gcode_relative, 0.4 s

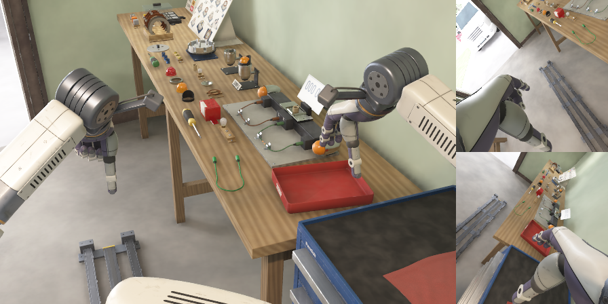R 500 -396 359, 0 0 -100, 100 0 0, 96, tips 15 -12 123, 21 106 124, 4 106 125, -13 107 122, -28 104 102. L 621 21 336, 0 0 -100, -100 0 0, 72, tips 15 12 123, 15 -105 124, 6 -44 74, -10 -40 66, -22 -39 60. Base. Camera -212 33 839, 83 -25 -50, -29 -96 -2

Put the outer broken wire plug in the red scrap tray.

T2 G91 G1 X0.0 Y0.0 Z0.0 A0.0 B0.0 C0.0 S72.0
M100 (base) 28.8 1.0 -3.2
